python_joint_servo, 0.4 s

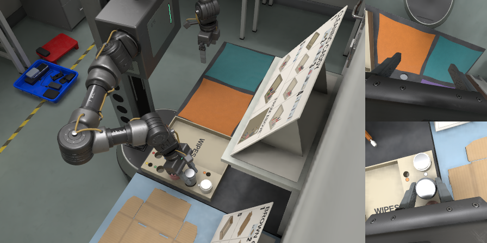R joints 110 81 -121 131 -62 -26 -41, 430 -465 81, 45 -4 -89, -9 -100 0, 42. L joints 118 4 -89 134 -72 22 -136, 315 40 214, 0 0 -100, 0 100 0, 110. Torso joints 686. Base. Camera 735 -1026 1253, -29 53 -80, 92 39 -8
right.servo_j([1.922, 1.420, -2.113, 2.285, -1.085, -0.456, -0.718])
right.gripper.move(0.042)
left.servo_j([2.063, 0.077, -1.557, 2.341, -1.249, 0.381, -2.381])
left.gripper.move(0.110)
torso.move(0.686)
base.move(0.000, 0.000, 0.000)

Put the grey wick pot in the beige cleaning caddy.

right.servo_j([1.891, 1.419, -2.123, 2.277, -1.048, -0.480, -0.738])
right.gripper.move(0.039)
